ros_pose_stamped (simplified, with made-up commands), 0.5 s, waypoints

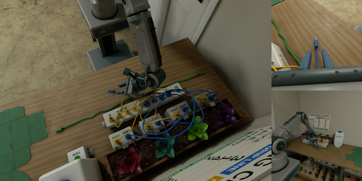R 574 -120 44, -40 -58 -71, -82 57 0, 28. Camera 891 -186 714, -37 18 -91, 43 90 0
pose: {position: {x: 0.5736, y: -0.1205, z: 0.0444}, orientation: {x: 0.428, y: -0.819, z: 0.178, w: 0.338}}
gripper: {position: 0.0284}

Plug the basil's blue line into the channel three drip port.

pose: {position: {x: 0.5507, y: -0.1555, z: 0.0291}, orientation: {x: 0.428, y: -0.819, z: 0.179, w: 0.338}}
